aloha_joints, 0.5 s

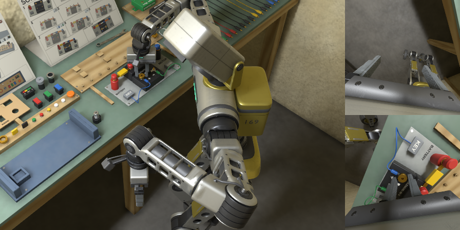R joints 32 88 -39 136 -95 87 -42, 285 -322 931, 0 0 -100, 100 -1 0, 29. L joints 1 115 23 126 -57 93 -138, 293 312 1115, 0 0 -100, 0 -100 0, 110. Torso joints 414. Base. Camera 277 1031 2279, -6 -64 -76, -100 5 4
[0.014, 1.999, 0.396, 2.196, -0.988, 1.622, -2.416, 1.00, 0.567, 1.543, -0.674, 2.374, -1.666, 1.512, -0.738, 0.26, 0.414, 0.000, 0.000, 0.000]

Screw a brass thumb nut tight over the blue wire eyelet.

[0.014, 1.999, 0.396, 2.196, -0.988, 1.622, -2.416, 1.00, 0.556, 1.544, -0.663, 2.373, -1.663, 1.510, -1.867, 0.26, 0.414, 0.000, 0.000, 0.000]
